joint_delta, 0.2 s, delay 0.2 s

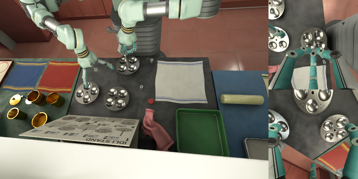R joints 107 39 -107 100 -108 98 -75, 505 -202 136, -1 0 -100, 24 -97 0, 142, tips 0 -95 138, 82 47 138, -82 47 138. L joints 105 17 -94 112 -100 85 -91, 392 -37 172, -4 -23 -97, -93 -33 12, 12, tips 0 14 146, 13 -7 146, -12 -6 146. Torso joints 256. Base. Camera 905 123 751, -43 -14 -89, -9 99 -12

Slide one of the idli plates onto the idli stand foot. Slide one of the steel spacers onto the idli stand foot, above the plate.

R440513463323502446302499t500501500i500500500m500500500 L498478505498496496522488t500489495i487510492m512508493 B500500500
